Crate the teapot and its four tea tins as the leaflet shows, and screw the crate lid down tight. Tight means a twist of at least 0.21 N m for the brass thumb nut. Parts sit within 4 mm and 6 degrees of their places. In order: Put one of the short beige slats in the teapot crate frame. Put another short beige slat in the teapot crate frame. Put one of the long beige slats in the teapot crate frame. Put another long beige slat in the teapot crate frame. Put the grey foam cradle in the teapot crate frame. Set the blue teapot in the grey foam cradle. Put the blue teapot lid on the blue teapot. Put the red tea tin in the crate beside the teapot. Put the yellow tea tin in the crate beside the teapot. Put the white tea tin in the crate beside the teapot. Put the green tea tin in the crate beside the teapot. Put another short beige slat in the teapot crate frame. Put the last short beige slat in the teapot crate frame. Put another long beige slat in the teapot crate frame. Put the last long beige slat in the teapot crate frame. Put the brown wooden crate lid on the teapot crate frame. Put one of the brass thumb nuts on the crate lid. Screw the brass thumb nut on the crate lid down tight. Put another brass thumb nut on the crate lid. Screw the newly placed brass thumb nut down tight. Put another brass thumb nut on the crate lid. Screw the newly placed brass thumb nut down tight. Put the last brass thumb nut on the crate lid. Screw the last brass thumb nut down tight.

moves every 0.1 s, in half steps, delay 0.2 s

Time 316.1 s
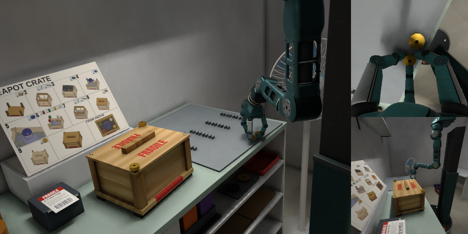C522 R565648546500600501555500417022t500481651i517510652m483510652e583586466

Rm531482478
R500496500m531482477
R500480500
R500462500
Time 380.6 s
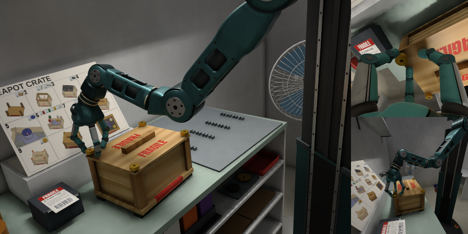C522 R425609476500600500600500491046t500467653i526515653m474515652e500566443

R535500481t500507498
R524500469t500502499
R509500463t500496501
R494502464t500494501
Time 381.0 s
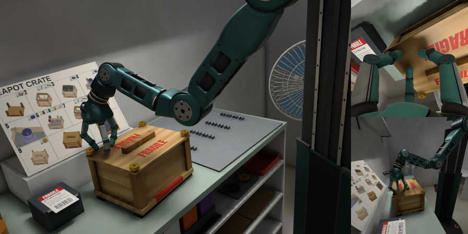C522 R433609475500600500600500491040t500476651i526515653m474515652e505570440

R480500471
R469500483
R464500496t500495502
R463500510t500493502
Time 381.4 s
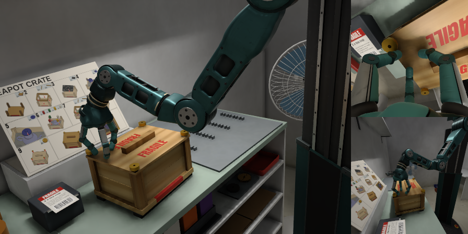C522 R431609468501600500600499491041t500474651i526515653m474515652e503571437

R470500524t500492503
R482500533t500493502
R495500540
R505500538
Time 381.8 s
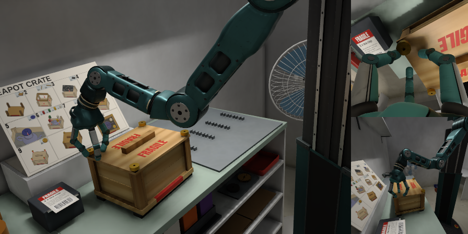C522 R425609469501600500600499492045t500468653i526515653m474515652e499567440

R515500532t500502499
R522498521t500504499
R531500509t500505499
R533500498t500505499
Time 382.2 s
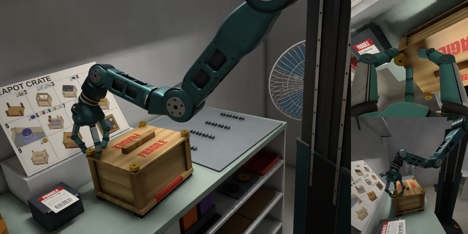C522 R427609477501600500600500491047t500465653i526515653m474515652e500566443

R532502485t500505499
R525502471t500506499
R511500460t500505499
R494500454
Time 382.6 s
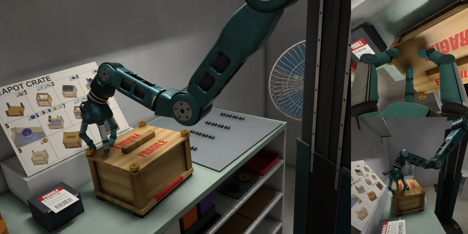C522 R433609476500600501600500491043t500470652i526515653m474515652e505570440

R478502462
R468502480t500498500
R464502498t500496501
R466500513t500495501
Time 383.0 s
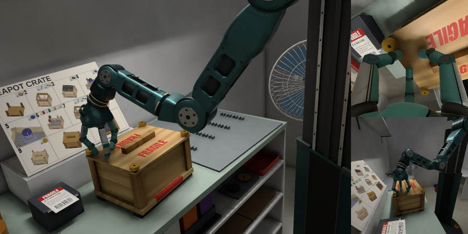C522 R431609468500600500600500491041t500474652i526515653m474515652e503571437

R474500523t500493502
R485498531t500493502
R495498540t500494501
R505500542
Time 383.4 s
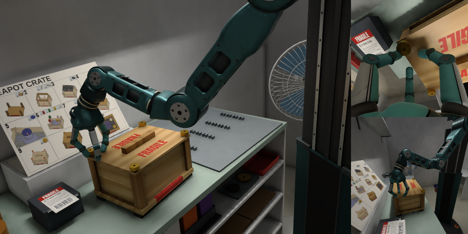C522 R425609469501600500600499492044t500470652i526515653m474515652e499567440

R514502536t500502500
R523500524t500504499
R531498509t500504499
R536498496t500505499
